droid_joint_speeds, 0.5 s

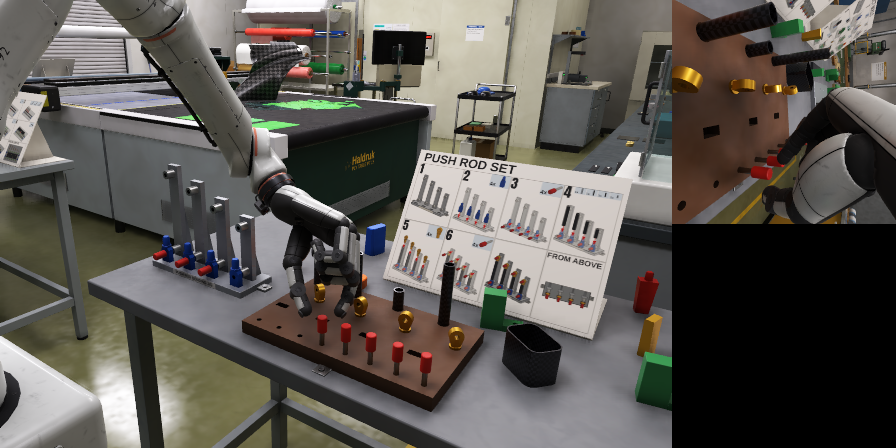R joints -7 35 103 149 -83 -74, 548 -128 69, -53 -36 -76, 57 -82 -1, 18, tips 22 38 177, 22 94 179, 9 62 105, -14 57 94, -30 55 84. Torso joints 574. Base. Camera -53 -539 462, 79 51 -33, 55 -83 2

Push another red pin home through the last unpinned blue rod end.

[0.00, 0.08, 0.00, -0.04, 0.05, 0.05, 0.97, 0.001, 0.013, 0.000, 0.003, -0.023, 0.000, 0.000, 0.000, 0.000, 0.000, 0.000, 0.000, 0.000, 0.000, 0.000, 0.000, 0.000, 0.000, 0.000]
